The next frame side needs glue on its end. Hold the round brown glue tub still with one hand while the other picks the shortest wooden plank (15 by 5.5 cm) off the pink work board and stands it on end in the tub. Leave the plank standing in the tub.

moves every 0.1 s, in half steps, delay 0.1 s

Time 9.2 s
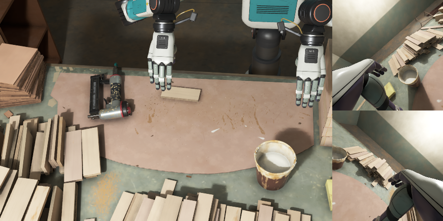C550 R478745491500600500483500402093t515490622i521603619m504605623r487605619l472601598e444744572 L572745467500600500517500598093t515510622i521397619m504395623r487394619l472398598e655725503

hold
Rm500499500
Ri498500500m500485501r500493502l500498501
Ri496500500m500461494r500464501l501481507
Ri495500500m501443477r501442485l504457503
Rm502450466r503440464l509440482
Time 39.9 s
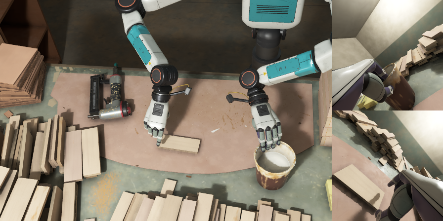C550 R463815484490599502474500403042t515506622i515589622m506536587r491532579l482532571e442748581 L549800455508587452485549586003t515461621i521439622m505447623r487445620l472433607e613732497

R502534495
R503530496
R500524500
R501518502
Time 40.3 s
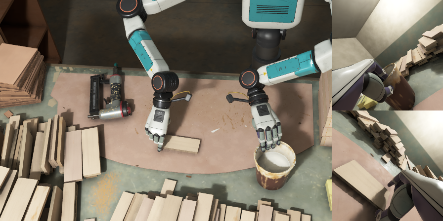C550 R463822483490599503474500403042t515506622i515589622m506536587r491532579l482532571e443751579 L549800455508587452485549586003t515461621i521439622m505447623r487445620l472433607e613732497

R501512502
R501508502
hold
R499508503t501501500
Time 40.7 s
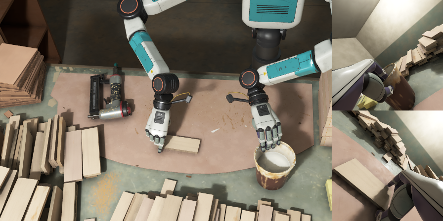C550 R464823483490599503475500403042t514505622i515589622m506536587r491532579l482532571e444752579 L549800455508587451485549586003t515461621i521439622m505447623r487445620l472433607e613732497

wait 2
Rt501503500i500497500
Rt501504500i500495500
Ri500494500 Li500504499r500502499
Ri500493501
Ri499491501
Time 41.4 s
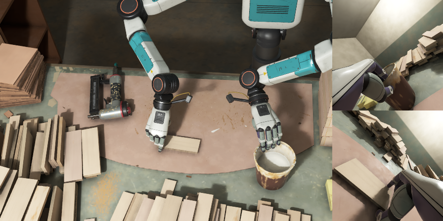C550 R464824483490599503475501403039t514506621i516584622m506536587r491532579l482532571e444752579 L549800455508587451485549586003t515461621i521439622m505447623r487445620l472433607e613732497

Ri499492500
Rt501504501i500499500
Rt501505500
Rt501503500i500498500
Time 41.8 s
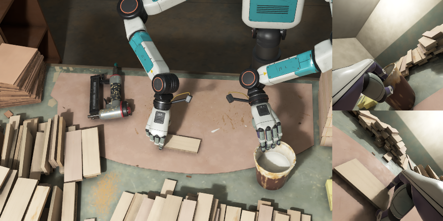C550 R464823483491599503475501403035t514507622i515577623m506536587r491532579l482532571e444752579 L549800455508587451485549586003t515461621i521439622m505447623r487445620l472433607e613732497

Rt501512499i501484498m500499499r500499498l501500499
Rt502522497i502474496m500498496r500499496l501500497
Rt503531494i504469493l502499496
Ri504471493m501498496r500499496l502499496
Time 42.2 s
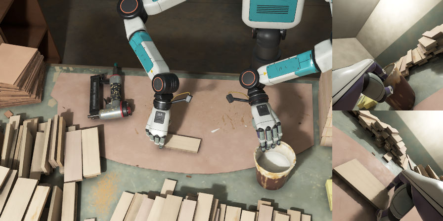C550 R464823483491599504475501403031t514508623i515572623m506535584r491531576l482532568e444752579 L549800455508587451485549586003t515461621i521439622m505447623r487445620l472433607e613732497

R497510499t503533493i504469492m501498496r500499496l502500496
Rm500499496r500499496l501499496
Rm500499496r500499496l501499496
Rm500499496r500499496l501499496 Lt499490496
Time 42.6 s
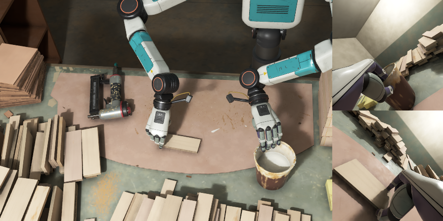C550 R464823483491599504475501403029t514508623i514572623m507533579r491530572l483530563e444752579 L549800455508587451485549586003t515461621i521439622m505447623r487445620l472433607e613732497

Rt502528494i504474494m500499496r500499496
Rt502525495i504477495m500499496r500499496
Rt502523495i503479496m500499496r500499496l500501499
R497506499t502521496i503481497m500500496r500500496l500501499
R498502501t501520496i502482497r500500496l500501499
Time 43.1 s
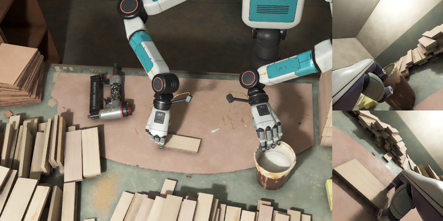C550 R464823483491599504474501403029t514508623i515572623m507532574r492528568l484530559e444752579 L549800455508587451485549586003t515461621i521439622m505447623r487445620l472433607e613732497

R500496500t501518497m500501498l500501499
R502484499m500500498r500500497
R503470498t501516497i502481497
R508458498r500501497
